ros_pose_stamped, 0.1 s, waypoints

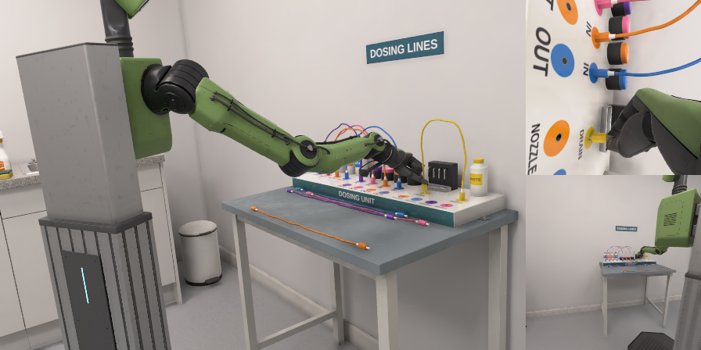R 637 -610 884, 8 -77 -64, 100 9 1, 0, tips 13 44 124, 16 58 126, 7 43 69, -10 40 61. Base. Camera -778 -853 1220, 85 49 -19, 48 -87 -9
pose: {position: {x: 0.6368, y: -0.6102, z: 0.8843}, orientation: {x: 0.612, y: 0.666, z: -0.284, w: 0.318}}
gripper: {position: 0.0000}
thumb: {thumb_x: 0.0134, thumb_y: 0.0436, thumb_z: 0.1237}
index: {index_x: 0.0159, index_y: 0.0577, index_z: 0.1261}
middle: {middle_x: 0.0067, middle_y: 0.0432, middle_z: 0.0695}
ring: {ring_x: -0.0099, ring_y: 0.0401, ring_z: 0.0613}
base: {forward: 0.0000, left: 0.0000, turn_left: 0.000}

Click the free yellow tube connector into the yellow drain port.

pose: {position: {x: 0.6311, y: -0.6122, z: 0.8667}, orientation: {x: 0.616, y: 0.667, z: -0.287, w: 0.307}}
thumb: {thumb_x: 0.0186, thumb_y: 0.0732, thumb_z: 0.1077}
index: {index_x: 0.0223, index_y: 0.0247, index_z: 0.1082}
middle: {middle_x: 0.0067, middle_y: 0.0432, middle_z: 0.0665}
ring: {ring_x: -0.0099, ring_y: 0.0401, ring_z: 0.0597}
base: {forward: -0.0005, left: 0.0000, turn_left: 0.000}
